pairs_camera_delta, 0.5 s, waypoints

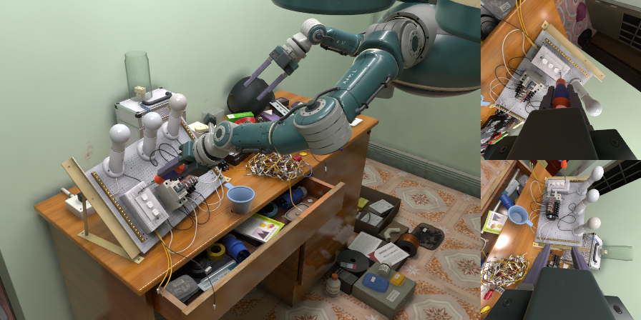R 40 -201 1273, -71 67 23, -69 -72 -2, 42. L -171 33 1058, -67 35 66, -74 -28 -61, 25. Camera 909, 0 -86 -51

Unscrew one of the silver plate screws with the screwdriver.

R: position x=+0 y=+0 z=+0 rotation rx=+0.0 ry=+0.0 rz=-0.1 | L: position x=-1 y=-1 z=-2 rotation rx=-45.1 ry=+25.9 rz=+44.9 grip=-25
